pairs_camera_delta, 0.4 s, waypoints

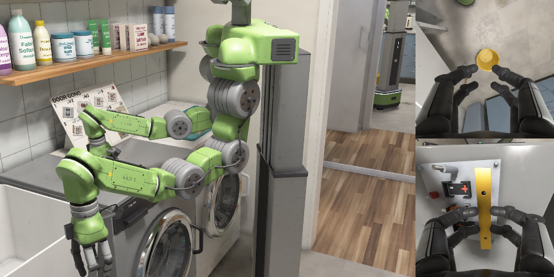R -384 145 1626, 8 86 50, -39 49 -78, 16, tips 18 -16 130, 18 16 131, -18 16 130, -18 -16 130. L -262 306 992, 5 96 28, 63 19 -75, 24, tips 18 20 147, 18 -20 146, -18 -20 146, -18 20 146. Base. Camera 1573, 0 -94 -34

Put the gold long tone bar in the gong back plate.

R: position x=-2 y=+3 z=+3 rotation rx=+0.0 ry=+0.9 rz=+0.3 grip=-15 thumb thumb_x=+0 thumb_y=+4 thumb_z=-2 index index_x=+0 index_y=-9 index_z=-4 middle middle_x=+0 middle_y=-9 middle_z=-4 ring ring_x=+0 ring_y=+11 ring_z=-7 | L: position x=-1 y=+0 z=+1 rotation rx=-0.1 ry=-0.1 rz=-0.3 grip=-1 thumb thumb_x=+0 thumb_y=+1 thumb_z=+0 index index_x=+0 index_y=-1 index_z=+0 middle middle_x=+0 middle_y=-1 middle_z=+1 ring ring_x=+0 ring_y=+1 ring_z=+1 | base forward=+0 left=+0 turn_left=+0.0
